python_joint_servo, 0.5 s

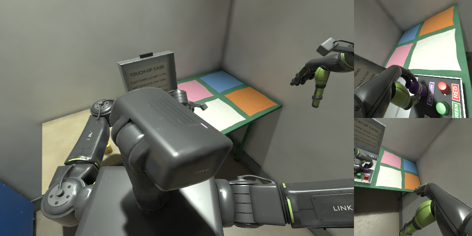R joints 24 117 20 92 116 -94 11, 315 -451 1197, 0 0 -100, 100 0 0, 96, tips 15 -12 123, 21 106 124, 4 106 125, -13 107 122, -28 104 102. L joints 94 5 -88 84 60 -74 65, 527 -109 889, 1 0 -100, -95 33 -1, 28, tips 16 -27 124, 24 -71 125, 6 -68 125, -10 -43 56, -22 -42 51. Torso joints 294. Base. Camera -129 -58 1497, 73 1 -68, 1 -100 -1
right.servo_j([0.421, 2.040, 0.345, 1.606, 2.031, -1.640, 0.185])
right.gripper.move(0.096)
right.move_thumb(0.015, -0.012, 0.123)
right.move_index(0.021, 0.106, 0.124)
right.move_middle(0.004, 0.106, 0.125)
right.move_ring(-0.013, 0.107, 0.122)
right.move_little(-0.028, 0.104, 0.102)
left.servo_j([1.633, 0.083, -1.545, 1.469, 1.044, -1.298, 1.126])
left.gripper.move(0.028)
left.move_thumb(0.016, -0.027, 0.124)
left.move_index(0.024, -0.071, 0.125)
left.move_middle(0.006, -0.068, 0.125)
left.move_ring(-0.010, -0.043, 0.056)
left.move_little(-0.022, -0.042, 0.051)
torso.move(0.294)
base.move(0.000, 0.000, 0.000)

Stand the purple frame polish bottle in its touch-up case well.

left.servo_j([1.615, 0.084, -1.555, 1.470, 1.026, -1.287, 1.133])
left.gripper.move(0.014)
left.move_thumb(0.016, -0.041, 0.120)
left.move_index(0.023, -0.063, 0.124)
left.move_middle(0.006, -0.062, 0.123)
left.move_little(-0.021, -0.042, 0.050)
